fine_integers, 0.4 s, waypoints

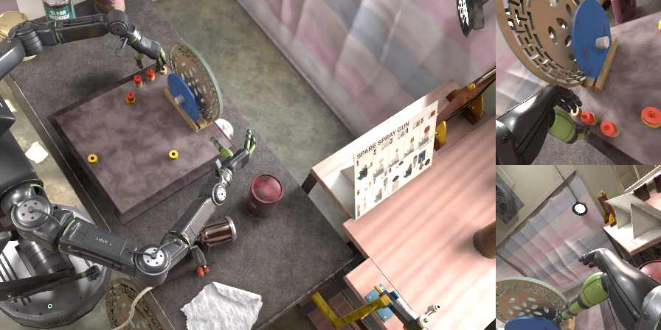R 663 -250 1073, 39 89 -24, 92 -38 9, 96, tips 15 -12 123, 21 106 124, 4 106 125, -13 107 122, -28 104 102. L 636 195 942, 0 1 -100, -78 62 0, 43, tips 15 -18 125, 21 -75 125, 4 -76 125, -12 -76 122, -27 -78 109. Base. Camera 39 -782 2452, 39 27 -88, 79 -59 17
66269,-25013,107345,-16913,-12159,-14021,9600,1496,-1204,12306,2110,10566,12423,397,10634,12532,-1253,10670,12162,-2814,10437,10222,63589,19494,94246,-13611,28306,89,4284,1504,-1766,12466,2114,-7531,12543,429,-7569,12498,-1249,-7593,12207,-2748,-7801,10950,0,0,0

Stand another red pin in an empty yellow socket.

66282,-25013,107329,-16912,-12158,-14019,9600,1492,-1200,12307,2112,10562,12425,393,10631,12533,-1256,10666,12164,-2816,10434,10224,63616,19446,90962,-13599,28306,88,1818,1506,-3139,12371,2114,-6405,12505,430,-6589,12506,-1251,-6619,12115,-2751,-6636,10951,-8,-7,-2
